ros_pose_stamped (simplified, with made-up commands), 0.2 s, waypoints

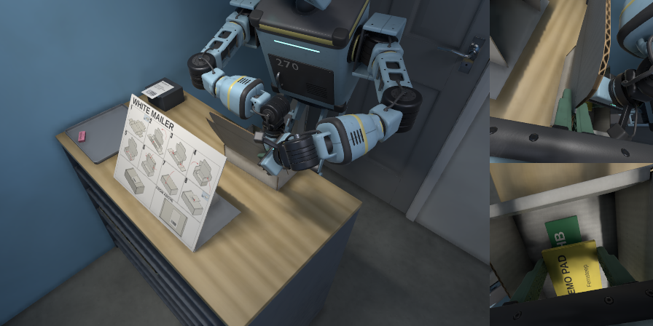R 447 70 35, 1 -1 -100, 99 -15 1, 73. L 565 101 168, -35 -68 -65, -93 15 35, 3. Base. Camera 1184 434 836, -60 -38 -71, -53 85 -2
right_pose: {position: {x: 0.4468, y: 0.0698, z: 0.0353}, orientation: {x: 0.757, y: 0.653, z: 0.000, w: 0.006}}
right_gripper: {position: 0.0731}
left_pose: {position: {x: 0.5651, y: 0.1012, z: 0.1683}, orientation: {x: 0.639, y: -0.645, z: 0.128, w: 0.399}}
left_gripper: {position: 0.0027}
base: {forward: 0.0000, left: 0.0000, turn_left: 0.000}

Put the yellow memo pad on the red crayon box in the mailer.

right_pose: {position: {x: 0.4467, y: 0.0693, z: 0.0353}, orientation: {x: 0.758, y: 0.652, z: 0.000, w: 0.006}}
right_gripper: {position: 0.0831}
left_pose: {position: {x: 0.5652, y: 0.1013, z: 0.1688}, orientation: {x: 0.639, y: -0.645, z: 0.128, w: 0.400}}
left_gripper: {position: 0.0000}
base: {forward: -0.0001, left: 0.0001, turn_left: 0.000}
